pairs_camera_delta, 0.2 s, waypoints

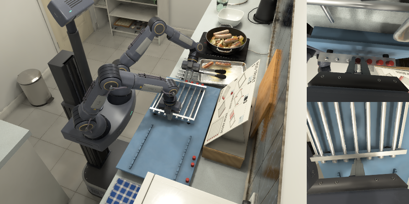R 90 85 1382, 4 69 72, 93 24 -29, 0. L 211 -134 1586, -29 95 -13, 93 24 -29, 15. Base. Camera 1164, -5 -69 -73

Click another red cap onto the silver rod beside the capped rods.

R: position x=+1 y=-2 z=+3 rotation rx=+0.3 ry=+0.0 rz=-0.1 | L: position x=-5 y=+8 z=-8 rotation rx=-0.2 ry=+0.0 rz=+0.2 grip=-15 | base forward=+0 left=+0 turn_left=+0.0
